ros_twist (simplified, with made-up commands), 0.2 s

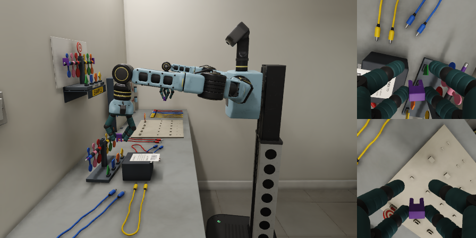R 554 -416 192, 1 1 -100, -82 58 0, 27, tips 19 -21 131, 19 22 131, -19 16 133, -19 -15 133. L 504 563 201, 12 5 -99, 90 42 13, 27, tips 19 22 131, 19 -22 131, -19 -16 133, -19 16 133. Base. Camera 147 1355 470, 17 -96 -24, -98 -18 0

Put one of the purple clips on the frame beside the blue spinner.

right_twist: {linear: {x: 0.000, y: 0.001, z: 0.002}, angular: {x: 0.00, y: 0.00, z: 0.00}}
right_gripper: {position: 0.027}
right_thumb: {thumb_x: 0.000, thumb_y: 0.000, thumb_z: 0.000}
right_index: {index_x: 0.000, index_y: 0.000, index_z: 0.000}
right_middle: {middle_x: 0.000, middle_y: 0.000, middle_z: 0.000}
right_ring: {ring_x: 0.000, ring_y: 0.000, ring_z: 0.000}
left_twist: {linear: {x: 0.000, y: 0.002, z: -0.001}, angular: {x: 0.00, y: 0.00, z: 0.00}}
left_gripper: {position: 0.027}
left_thumb: {thumb_x: 0.000, thumb_y: 0.000, thumb_z: 0.000}
left_index: {index_x: 0.000, index_y: 0.000, index_z: 0.000}
left_middle: {middle_x: 0.000, middle_y: 0.000, middle_z: 0.000}
left_ring: {ring_x: 0.000, ring_y: 0.000, ring_z: 0.000}
cmd_vel: {linear: {x: -0.087, y: 0.277}, angular: {z: -0.40}}
